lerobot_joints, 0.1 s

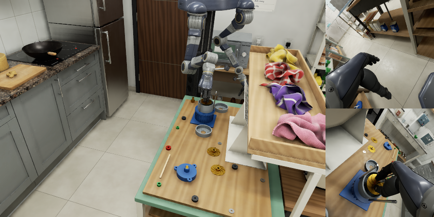R joints 45 18 -33 103 -9 -86 29, 473 -369 964, -1 -1 -100, 75 -66 0, 14, tips 15 31 125, 23 60 126, 7 61 126, -10 43 58, -22 41 52. L joints 2 -40 12 80 36 -6 -27, 191 288 669, 0 0 -100, -96 -29 0, 96, tips 15 12 123, 21 -106 124, 4 -106 125, -13 -107 122, -28 -104 102. Torso joints 685. Base. Camera 1428 -1170 1655, -75 40 -53, 46 89 2
{"right_j1.pos": 45.1, "right_j2.pos": 17.7, "right_j3.pos": -33.5, "right_j4.pos": 103.5, "right_j5.pos": -9.5, "right_j6.pos": -86.5, "right_j7.pos": 29.1, "right_grip.pos": 15, "right_thumb_x.pos": 15.4, "right_thumb_y.pos": 31.5, "right_thumb_z.pos": 124.6, "right_index_x.pos": 23.5, "right_index_y.pos": 60.1, "right_index_z.pos": 126.0, "right_middle_x.pos": 6.6, "right_middle_y.pos": 60.7, "right_middle_z.pos": 125.8, "right_ring_x.pos": -10.5, "right_ring_y.pos": 42.5, "right_ring_z.pos": 57.7, "right_little_x.pos": -21.9, "right_little_y.pos": 41.1, "right_little_z.pos": 52.2, "left_j1.pos": 2.4, "left_j2.pos": -39.5, "left_j3.pos": 12.4, "left_j4.pos": 80.2, "left_j5.pos": 36.1, "left_j6.pos": -5.5, "left_j7.pos": -27.1, "left_grip.pos": 100, "left_thumb_x.pos": 15.0, "left_thumb_y.pos": 12.0, "left_thumb_z.pos": 123.1, "left_index_x.pos": 21.1, "left_index_y.pos": -105.7, "left_index_z.pos": 124.2, "left_middle_x.pos": 4.0, "left_middle_y.pos": -106.2, "left_middle_z.pos": 125.3, "left_ring_x.pos": -12.6, "left_ring_y.pos": -106.9, "left_ring_z.pos": 121.5, "left_little_x.pos": -28.2, "left_little_y.pos": -104.4, "left_little_z.pos": 102.2, "t1.pos": 684.7, "forward.pos": 0.0, "left.pos": 0.0, "turn_left.pos": 0.0}

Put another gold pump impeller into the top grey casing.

{"right_j1.pos": 45.4, "right_j2.pos": 15.6, "right_j3.pos": -33.6, "right_j4.pos": 102.0, "right_j5.pos": -10.5, "right_j6.pos": -83.0, "right_j7.pos": 29.2, "right_grip.pos": 0, "right_thumb_x.pos": 16.1, "right_thumb_y.pos": 38.3, "right_thumb_z.pos": 122.6, "right_index_x.pos": 22.8, "right_index_y.pos": 56.0, "right_index_z.pos": 124.8, "right_middle_x.pos": 6.1, "right_middle_y.pos": 57.3, "right_middle_z.pos": 123.8, "right_ring_x.pos": -10.7, "right_ring_y.pos": 42.7, "right_ring_z.pos": 57.5, "right_little_x.pos": -20.8, "right_little_y.pos": 40.3, "right_little_z.pos": 52.7, "left_j1.pos": 2.3, "left_j2.pos": -39.5, "left_j3.pos": 12.4, "left_j4.pos": 80.2, "left_j5.pos": 36.2, "left_j6.pos": -5.5, "left_j7.pos": -27.1, "left_grip.pos": 100, "left_thumb_x.pos": 15.0, "left_thumb_y.pos": 12.0, "left_thumb_z.pos": 123.1, "left_index_x.pos": 21.1, "left_index_y.pos": -105.7, "left_index_z.pos": 124.2, "left_middle_x.pos": 4.0, "left_middle_y.pos": -106.2, "left_middle_z.pos": 125.3, "left_ring_x.pos": -12.6, "left_ring_y.pos": -106.9, "left_ring_z.pos": 121.5, "left_little_x.pos": -28.2, "left_little_y.pos": -104.4, "left_little_z.pos": 102.2, "t1.pos": 684.7, "forward.pos": -0.1, "left.pos": -0.1, "turn_left.pos": 0.0}
